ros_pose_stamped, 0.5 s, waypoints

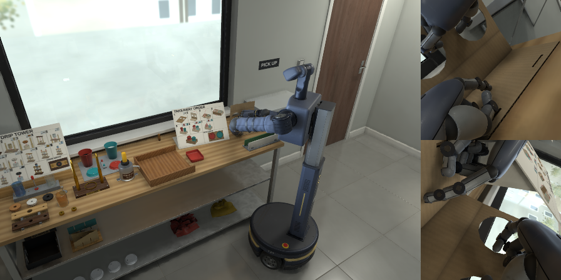R 579 -316 936, 80 -51 -32, 54 84 0, 22, tips 16 22 108, 16 72 109, 6 45 63, -10 43 56, -22 41 51. L 530 -208 805, 6 -37 -93, -38 85 -37, 0, tips 33 -78 94, 29 -111 121, 6 -40 64, -10 -37 59, -22 -38 54. Base. Camera -381 1742 2041, 45 -73 -51, -85 -53 1
right_pose: {position: {x: 0.5791, y: -0.3163, z: 0.9356}, orientation: {x: 0.226, y: 0.779, z: -0.165, w: 0.561}}
right_gripper: {position: 0.0216}
right_thumb: {thumb_x: 0.0160, thumb_y: 0.0217, thumb_z: 0.1078}
right_index: {index_x: 0.0164, index_y: 0.0721, index_z: 0.1086}
right_middle: {middle_x: 0.0063, middle_y: 0.0446, middle_z: 0.0629}
right_ring: {ring_x: -0.0101, ring_y: 0.0432, ring_z: 0.0556}
right_little: {little_x: -0.0218, little_y: 0.0415, little_z: 0.0508}
left_pose: {position: {x: 0.5299, y: -0.2077, z: 0.8047}, orientation: {x: 0.197, y: -0.961, z: 0.191, w: 0.006}}
left_gripper: {position: 0.0000}
left_thumb: {thumb_x: 0.0325, thumb_y: -0.0776, thumb_z: 0.0943}
left_index: {index_x: 0.0286, index_y: -0.1113, index_z: 0.1212}
left_middle: {middle_x: 0.0057, middle_y: -0.0404, middle_z: 0.0643}
left_ring: {ring_x: -0.0099, ring_y: -0.0375, ring_z: 0.0585}
left_little: {little_x: -0.0219, little_y: -0.0376, little_z: 0.0541}
base: {forward: 0.0000, left: 0.0000, turn_left: 0.000}

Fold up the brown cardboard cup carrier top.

right_pose: {position: {x: 0.5865, y: -0.3206, z: 0.9338}, orientation: {x: 0.232, y: 0.792, z: -0.158, w: 0.542}}
right_gripper: {position: 0.0000}
right_thumb: {thumb_x: 0.0199, thumb_y: 0.0467, thumb_z: 0.0958}
right_index: {index_x: 0.0216, index_y: 0.0492, index_z: 0.0955}
right_ring: {ring_x: -0.0102, ring_y: 0.0435, ring_z: 0.0553}
right_little: {little_x: -0.0213, little_y: 0.0412, little_z: 0.0514}
left_pose: {position: {x: 0.5299, y: -0.2078, z: 0.7976}, orientation: {x: 0.200, y: -0.964, z: 0.175, w: 0.007}}
left_thumb: {thumb_x: 0.0325, thumb_y: -0.0775, thumb_z: 0.0943}
left_index: {index_x: 0.0271, index_y: -0.1033, index_z: 0.1236}
left_middle: {middle_x: 0.0057, middle_y: -0.0404, middle_z: 0.0642}
left_ring: {ring_x: -0.0099, ring_y: -0.0377, ring_z: 0.0582}
left_little: {little_x: -0.0217, little_y: -0.0377, little_z: 0.0541}
